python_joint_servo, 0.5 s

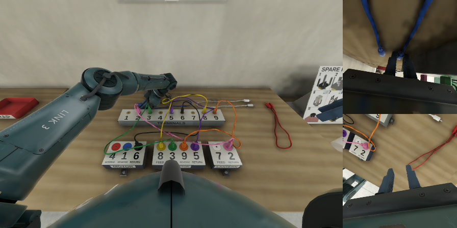R joints 145 101 -111 118 106 -104 -17, 325 -414 216, 27 23 -93, 66 -75 0, 30. L joints 91 -7 -129 40 92 -103 -39, 561 160 16, -10 71 -69, -99 -14 0, 16. Torso joints 352. Base. Head 0 46. Camera 109 0 432, 70 0 -72, 0 -100 0
right.servo_j([2.530, 1.759, -1.933, 2.065, 1.844, -1.814, -0.291])
right.gripper.move(0.030)
left.servo_j([1.580, -0.119, -2.248, 0.692, 1.611, -1.790, -0.686])
left.gripper.move(0.016)
torso.move(0.352)
base.move(0.000, 0.000, 0.000)
head.move(0.000, 0.798)

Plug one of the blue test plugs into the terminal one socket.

right.servo_j([2.530, 1.760, -1.932, 2.066, 1.844, -1.815, -0.291])
left.servo_j([1.612, -0.113, -2.227, 0.713, 1.616, -1.808, -0.686])
left.gripper.move(0.000)
head.move(0.002, 0.797)
